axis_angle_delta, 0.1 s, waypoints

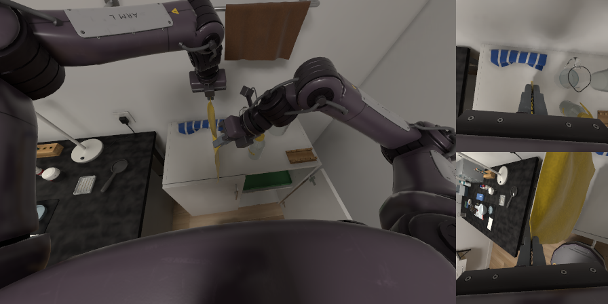R 400 -11 663, 15 66 -74, 33 -74 -59, 2. L 622 1 665, 41 0 -91, 2 -100 1, 2. Base. Camera 126 -10 1040, 53 -6 -84, -11 -99 0

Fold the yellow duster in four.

right position: 0.0 -0.6 0.1; rotation: 0.20 -0.87 0.45 0.2; gripper: 0.0
left position: 0.0 -0.7 0.0; rotation: -0.87 -0.26 -0.41 0.2; gripper: 0.0
base: 0.0 0.0 0.0
